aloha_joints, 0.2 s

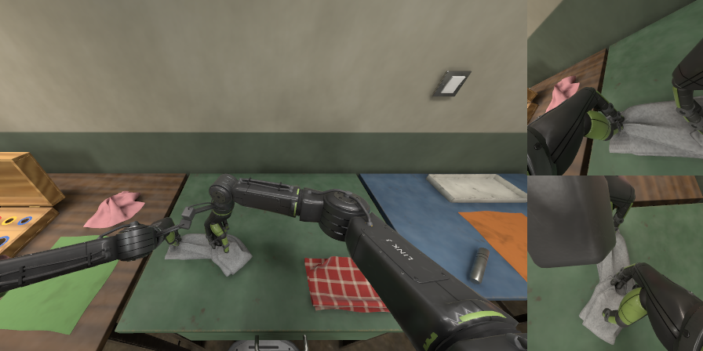R joints 72 -5 -87 70 79 -77 29, 387 141 863, -49 -24 -84, 53 68 -50, 48, tips 15 15 124, 24 78 126, 6 78 125, -10 40 66, -22 39 59. L joints 63 72 -94 127 25 -68 98, 415 301 849, 4 -7 -100, -92 -40 -1, 0, tips 14 -37 125, 24 -48 125, 5 -49 125, -10 -43 56, -22 -42 51. Torso joints 434. Base. Head 0 41. Camera 107 3 1411, 75 0 -66, 0 -100 0
[1.107, 1.251, -1.633, 2.214, 0.436, -1.188, 1.718, 0.00, 0.014, -0.037, 0.125, 0.024, -0.048, 0.125, 0.005, -0.049, 0.125, -0.010, -0.043, 0.056, -0.022, -0.042, 0.051, 1.251, -0.082, -1.519, 1.220, 1.376, -1.336, 0.509, 0.50, 0.015, 0.015, 0.124, 0.024, 0.078, 0.126, 0.006, 0.078, 0.125, -0.010, 0.040, 0.066, -0.022, 0.039, 0.059, 0.434, 0.000, 0.000, 0.000, 0.000, 0.715]

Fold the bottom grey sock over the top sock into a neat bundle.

[1.107, 1.251, -1.633, 2.214, 0.436, -1.188, 1.719, 0.00, 0.016, -0.055, 0.119, 0.021, -0.041, 0.122, 0.005, -0.043, 0.122, -0.011, -0.043, 0.056, -0.021, -0.041, 0.051, 1.259, -0.068, -1.497, 1.254, 1.364, -1.308, 0.518, 0.50, 0.015, 0.015, 0.124, 0.024, 0.079, 0.126, 0.006, 0.079, 0.125, -0.010, 0.040, 0.066, -0.021, 0.039, 0.059, 0.434, 0.000, 0.000, 0.000, 0.000, 0.715]
